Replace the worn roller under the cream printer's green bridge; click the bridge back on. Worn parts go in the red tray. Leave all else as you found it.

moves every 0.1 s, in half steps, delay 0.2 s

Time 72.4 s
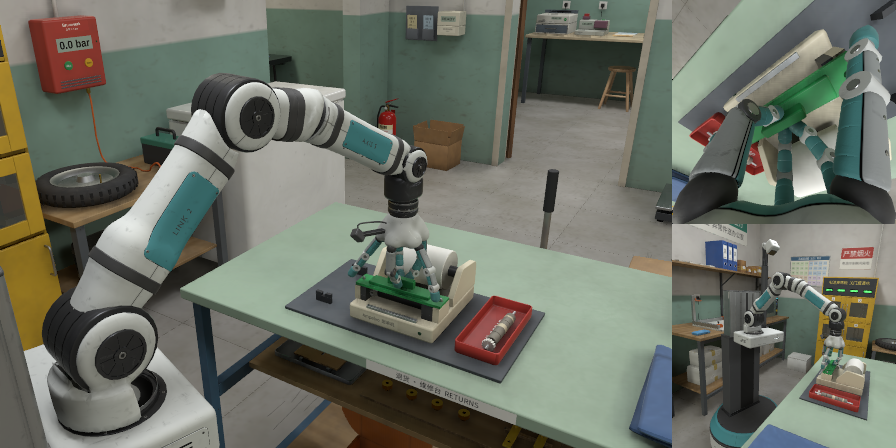C523 R534650531501600500556499583012t500485646i599468640m507512646r493512646l411471645e465547466

R500478497t500496499i501500499m503503499r497503499l498499499
R499466496503500497500t500490500i507498495m507508500r493508500l489496494
R500452494514500483500t500486501i508498494m510511500r490511501l484495491
R499440490526500469500t500488501i508497493m508510501r491510502l484495490
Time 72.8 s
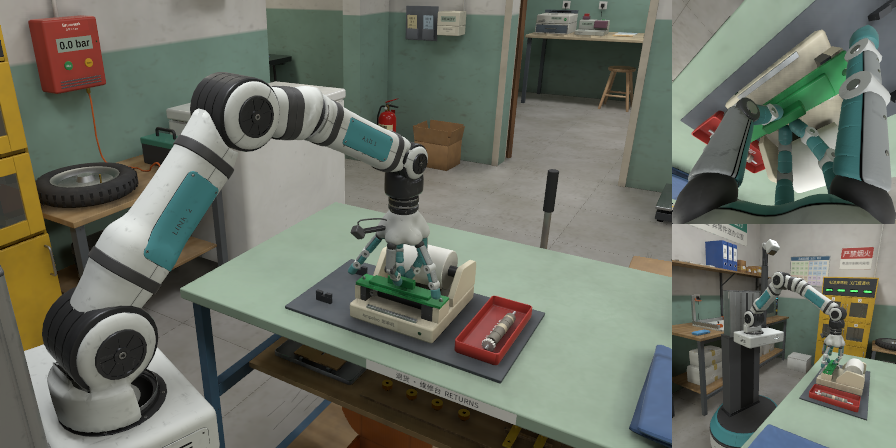C523 R534648531501600500555499583016t500484645i599468640m508513646r493513645l411471645e465547466

R495432480530500465500t500493501i508497493l487496490
R489432472530500468500l491497493
R478436460527500471500i507498494l494498495
R467440451524502474500
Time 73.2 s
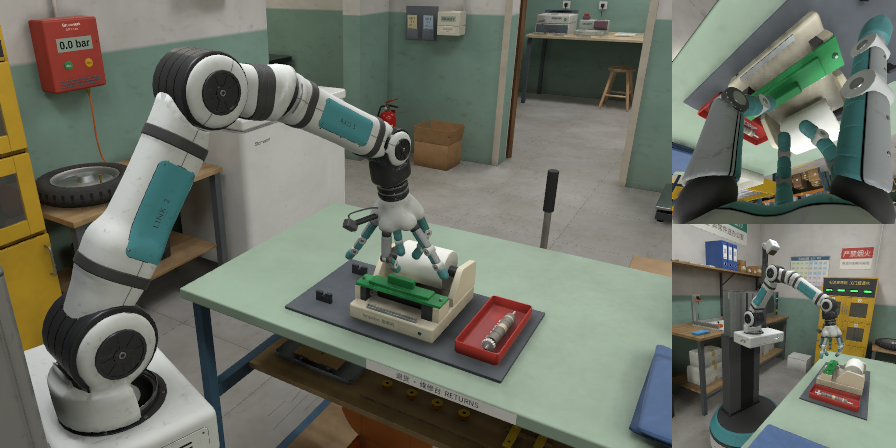C523 R534634529522596519552472580044t500470646i607465634m517524646r483524646l392465634e450532451

R460444444519502479500l499500499
R456450440513500485500
R454460441509500489500
R458468448506502492500l497499497
